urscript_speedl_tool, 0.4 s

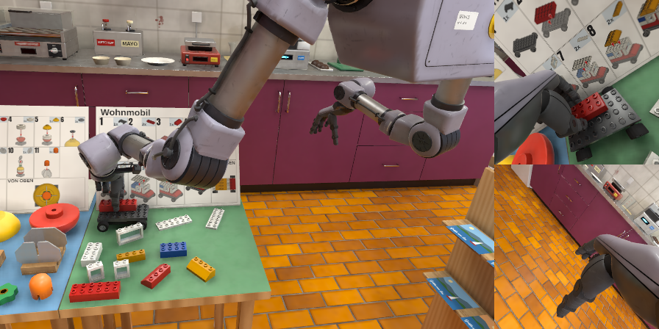R 314 449 1222, 0 100 0, -52 0 86, 96, tips 15 -12 123, 26 105 124, 5 106 125, -16 106 122, -40 102 103. L -319 547 850, 0 100 0, 21 0 -98, 25, tips 14 -21 124, 22 -61 125, 5 -62 125, -11 -40 60, -27 -38 55. Base. Camera 597, 3 43 90, 100 -7 0

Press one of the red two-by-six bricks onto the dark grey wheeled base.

speedl(in_tool([0.000, 0.000, 0.000, 0.00, 0.00, 0.00]), a=5) # right
rq_move(0) # right
set_thumb([0.000, 0.000, 0.000]) # right
set_index([0.000, 0.000, 0.000]) # right
set_middle([0.000, 0.000, 0.000]) # right
set_ring([0.000, 0.000, 0.000]) # right
set_little([0.000, 0.000, 0.000]) # right
speedl(in_tool([0.000, -0.004, -0.033, 0.00, 0.00, 0.00]), a=5) # left
rq_move(228) # left
set_thumb([0.000, 0.000, 0.000]) # left
set_index([0.000, 0.000, 0.000]) # left
set_middle([0.000, 0.000, 0.000]) # left
set_ring([0.000, -0.003, -0.006]) # left
set_little([0.000, -0.001, -0.002]) # left
set_base([0.000, 0.000, 0.000])
